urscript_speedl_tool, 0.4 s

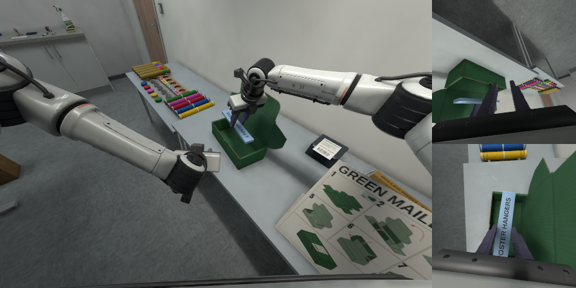R 92 406 498, -13 94 31, 92 0 38, 39. L -45 418 347, 6 64 76, -100 -1 9, 34. Base. Camera 569, 0 74 68, 100 0 0

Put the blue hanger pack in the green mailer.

speedl(in_tool([-0.021, -0.001, 0.104, 0.05, 0.01, -0.12]), a=5) # right
rq_move(184) # right
speedl(in_tool([0.000, 0.000, 0.000, 0.00, 0.00, 0.00]), a=5) # left
rq_move(187) # left
set_base([0.000, 0.000, 0.000])
